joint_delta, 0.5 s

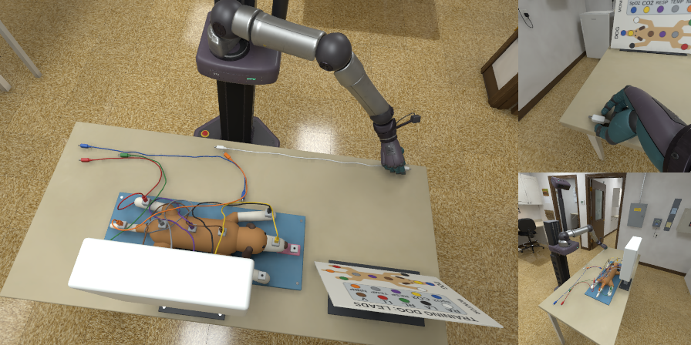R joints -66 81 22 61 67 -41 -7, 300 692 14, 1 61 -79, 100 -2 0, 12, tips 16 28 124, 15 66 125, 6 44 74, -10 40 66, -21 39 59. Torso joints 756. Base. Camera 920 159 1079, -44 0 -90, -12 99 5

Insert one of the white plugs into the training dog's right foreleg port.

R499502499498500500500490t498507500i500493500m500500500r500500500l500500500 B500500500
